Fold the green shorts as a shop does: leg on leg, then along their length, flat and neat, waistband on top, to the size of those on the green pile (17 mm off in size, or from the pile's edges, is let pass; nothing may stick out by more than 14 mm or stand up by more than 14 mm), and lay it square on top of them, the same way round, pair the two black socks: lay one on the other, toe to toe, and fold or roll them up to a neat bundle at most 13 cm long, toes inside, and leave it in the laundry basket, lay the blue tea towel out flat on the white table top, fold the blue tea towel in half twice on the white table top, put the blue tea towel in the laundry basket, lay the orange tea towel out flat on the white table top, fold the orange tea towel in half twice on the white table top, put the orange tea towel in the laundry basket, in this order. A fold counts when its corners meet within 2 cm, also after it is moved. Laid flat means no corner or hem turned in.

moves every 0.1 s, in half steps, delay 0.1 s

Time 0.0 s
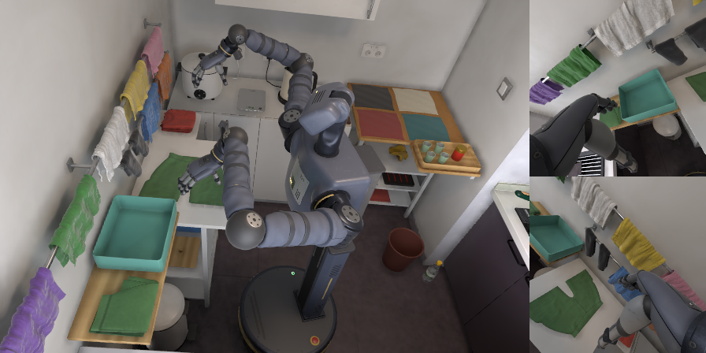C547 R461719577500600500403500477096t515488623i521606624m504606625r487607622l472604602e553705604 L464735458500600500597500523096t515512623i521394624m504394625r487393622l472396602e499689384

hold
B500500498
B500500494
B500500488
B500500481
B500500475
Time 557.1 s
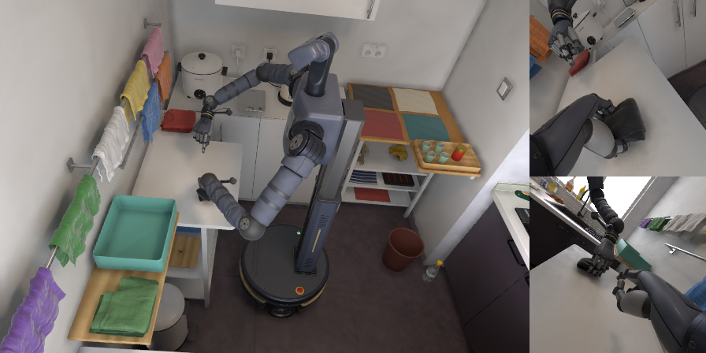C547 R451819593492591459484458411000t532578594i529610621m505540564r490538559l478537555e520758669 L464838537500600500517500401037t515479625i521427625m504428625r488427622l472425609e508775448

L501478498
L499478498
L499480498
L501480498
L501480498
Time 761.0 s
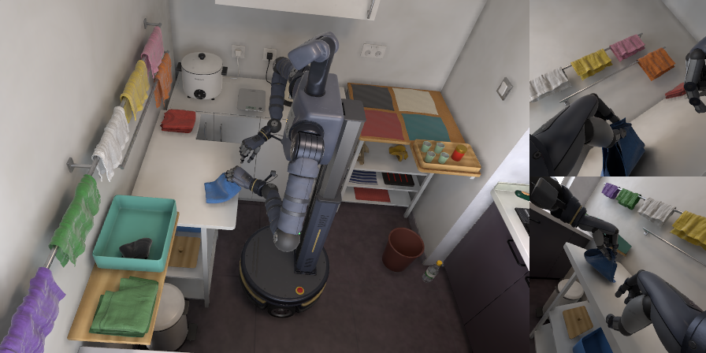C547 R502828584464588469434452442022t515521624i515572625m506544574r490540566l479539560e541754680 L481817548432561539558579478000t515462625i516446626m507455563r490457556l478458551e541788446

R476474529493496509500 L457456492500500492500i505527488
R476474527492496508500 L458456493498500491500t502473489
R477476525492496508500 L459458491499500489500t503473488i506528487
R477478523493496509500 L459458491500500492500
R476478518494498507500 L461456491500500494500t503472488i506529487
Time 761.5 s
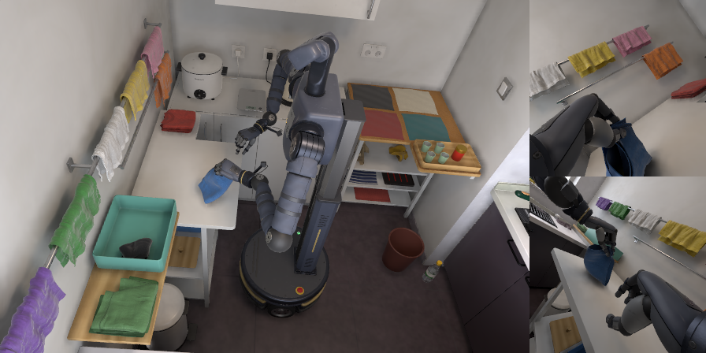C547 R495821591459582461440443443022t515521624i515572625m506544574r490540566l479539560e545745684 L470806545437567539564573477000t515461625i516446626m507455563r490457556l478458551e533784442

R477480516495498505500 L461456491500500494500t503471487i506529486
R475482516496496505500 L459456491500498494500e461476491
R474482518496496505500 L459458491500498494500i506529486
R474480518495498505500 L461458489500500494500
R473480515495498505500 L461458489500500494500
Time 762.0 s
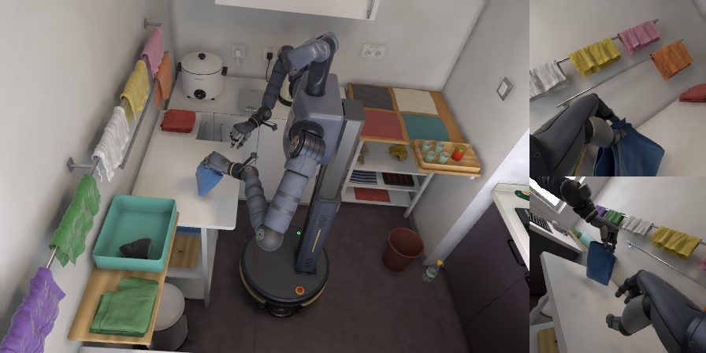C547 R488815596456578456445438444022t515521624i515572625m506544574r490540566l479539560e546741685 L459795543441571539569569478000t515462625i516446626m507455563r490457556l478458551e524778440

R473480515495496505500 L461456489500500494500
R471482515495496505500 L460456487500500494500
R471482515 L460456487500500494500
R470482512496498505500 L460458487500500494500
R470482512496496505500 L460458487500500494500e463460490
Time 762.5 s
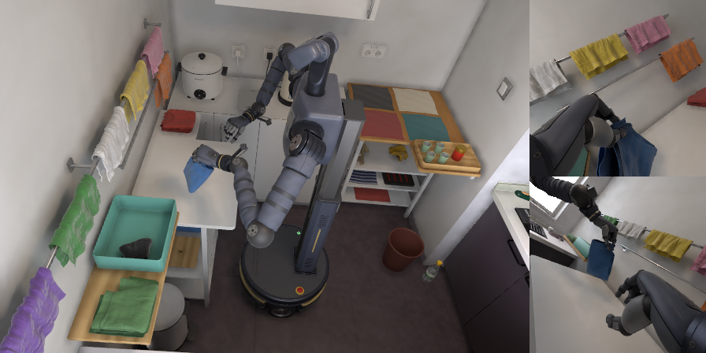C547 R481810599454575452448434446022t515521624i515572625m506544574r490540566l479539560e546738686 L449783540446575539573565477000t515462625i516446626m507455563r490457556l478458551e515770437

R472484513495496505500 L462460487500500494500
R472484511495498505500e484490500 L466462489500500494500
R478486506497498503500e473482499 L472468490
R482490503498498501500e471482498 L479478492501500498500
R491496504e480486499 L491488495501500498500
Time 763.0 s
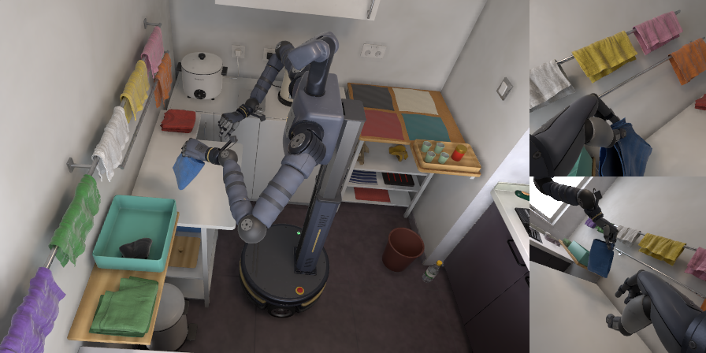C547 R473806602453571448453430447022t515521624i515572625m506544574r490540566l479539560e542735685 L440774537449577539576561477000t515462625i516446626m507455563r490457556l478458551e508761435

Re494498498
hold
hold
L500500500
hold
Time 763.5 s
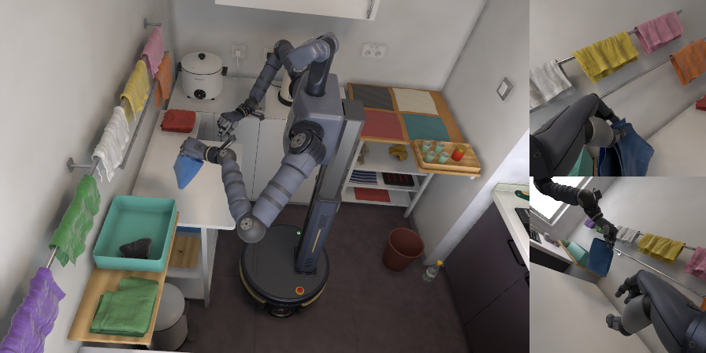C547 R473805602453571447453429447022t515521624i515572625m506544574r490540566l479539560e540734685 L439773536450577539576561477000t515462625i516446626m507455563r490457556l478458551e507760435

L498502499
L498502499
hold
hold
hold
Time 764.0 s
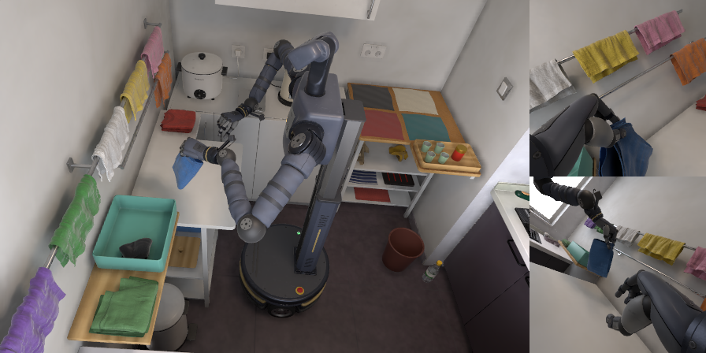C547 R473805602453571447453429447022t515521624i515572625m506544574r490540566l479539560e540734685 L439773536450577539576561477000t515462625i516446626m507455563r490457556l478458551e507760435

L500500500
hold
hold
hold
hold
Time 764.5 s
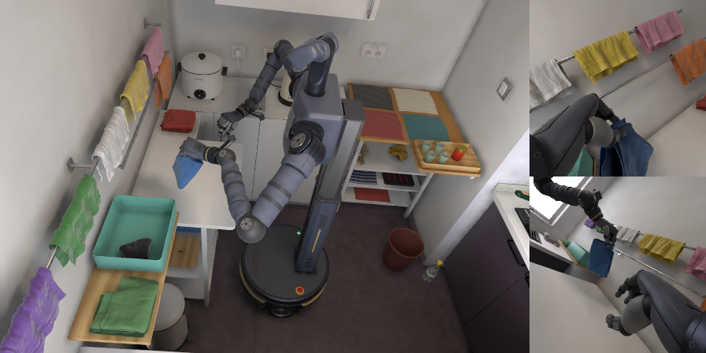C547 R473806602453571447453429447022t515521624i515572625m506544574r490540566l479539560e540734685 L439773536450577539576561477000t515462625i516446626m507455563r490457556l478458551e507760435

hold
hold
hold
hold
L495486495500502500500
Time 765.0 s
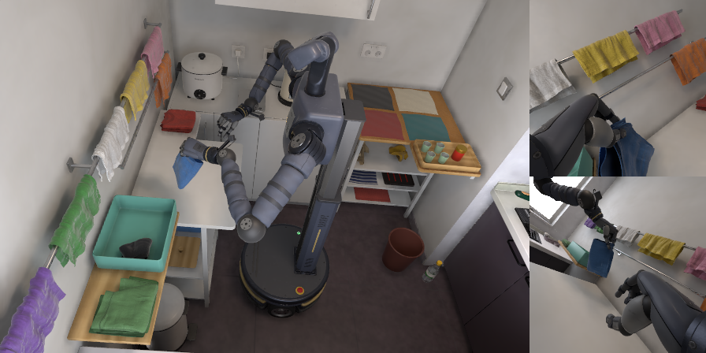C547 R473806602453571447453429447022t515521624i515572625m506544574r490540566l479539560e540734685 L439773536450577539576561477000t515462625i516446626m507455563r490457556l478458551e507760435

L491472489
L484456481501506498500
L480446474499508498500
L476440466499508498500
L475442464501508498500
